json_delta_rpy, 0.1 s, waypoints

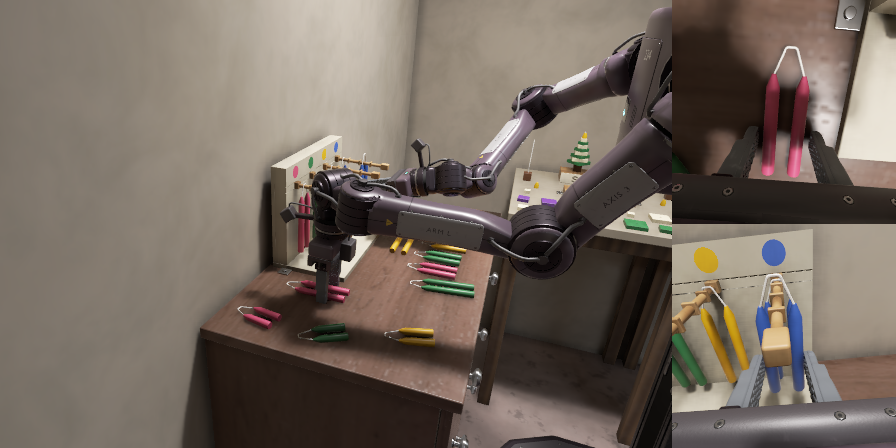R 638 -115 117, 97 0 -25, 0 -100 -1, 39. L 602 207 14, 4 0 -100, 1 -100 0, 52. Base. Camera 301 953 501, 33 -86 -40, -93 -37 3

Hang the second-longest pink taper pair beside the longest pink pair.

{"right": {"position": {"x": 19.9, "y": 0.5, "z": -3.0}, "rotation": {"roll": -0.4, "pitch": 0.2, "yaw": 0.3}, "grip": 0.00}, "left": {"position": {"x": 0.5, "y": 0.4, "z": 0.2}, "rotation": {"roll": -0.1, "pitch": -0.3, "yaw": -0.1}, "grip": 0.10}, "base": {"forward": -0.1, "left": -0.6, "turn_left": 0.0}}
